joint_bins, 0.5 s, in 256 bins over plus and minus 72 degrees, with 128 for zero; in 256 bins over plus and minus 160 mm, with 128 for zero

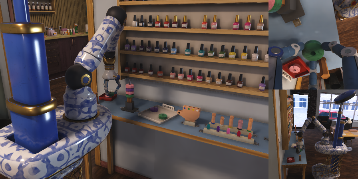R joints 12 40 45 110 -38 47 -80, 465 164 101, 0 -1 -100, -68 73 0, 43, tips 0 -30 146, 25 14 146, -26 14 146. Torso joints 448. Base. Camera -602 -709 563, 80 52 -31, 55 -84 0

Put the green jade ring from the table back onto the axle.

151 113 141 120 144 148 102 50 128 128 128 128 128 128 128 128 128 128 128 128 128
